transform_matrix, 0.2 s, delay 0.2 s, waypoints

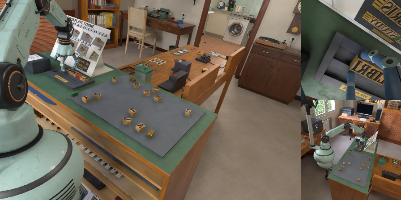R 401 -504 893, 2 -2 -100, -100 -1 -2, 100, tips 0 -111 126, 27 16 147, -28 16 147. Base. Camera -586 164 1412, 43 -74 -51, -81 -57 14
matrix: 0.008 -1.000 0.022 0.401 -1.000 -0.008 -0.023 -0.504 0.024 -0.022 -0.999 0.893; gripper: 0.100; thumb: 0.000 -0.111 0.126; index: 0.027 0.016 0.147; middle: -0.028 0.016 0.147
base: 0.000 0.000 0.000

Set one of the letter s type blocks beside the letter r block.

matrix: 0.007 -1.000 0.023 0.379 -1.000 -0.008 -0.027 -0.506 0.027 -0.023 -0.999 0.928; gripper: 0.101; index: 0.027 0.015 0.147
base: -0.001 0.000 0.000
